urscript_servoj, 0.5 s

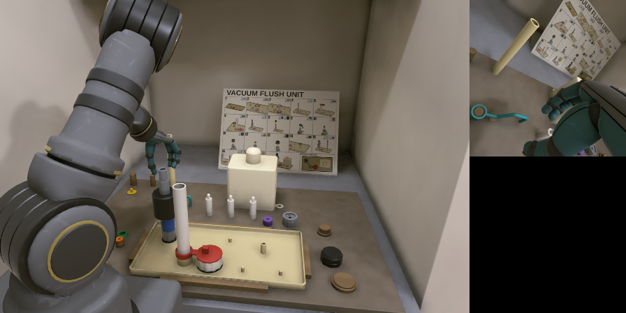R joints 30 35 53 108 -81 52 98, 534 49 169, -2 -1 -100, 86 -52 -1, 42, tips 13 12 105, 17 66 105, 4 67 105. Torso joints 573. Base. Camera -222 -237 541, 91 12 -40, 13 -99 0
servoj([0.5256, 0.6179, 0.9281, 1.8796, -1.4061, 0.9067, 1.7143])
rq_move(123)
set_thumb([0.013, 0.012, 0.105])
set_index([0.017, 0.066, 0.105])
set_middle([0.004, 0.067, 0.105])
set_torso([0.573])
set_base([0.000, 0.000, 0.0000])

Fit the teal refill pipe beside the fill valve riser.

servoj([0.5556, 1.0002, 0.8744, 1.6869, -1.5848, 0.3887, 0.9194])
rq_move(130)
set_thumb([0.013, 0.013, 0.104])
set_middle([0.004, 0.065, 0.105])
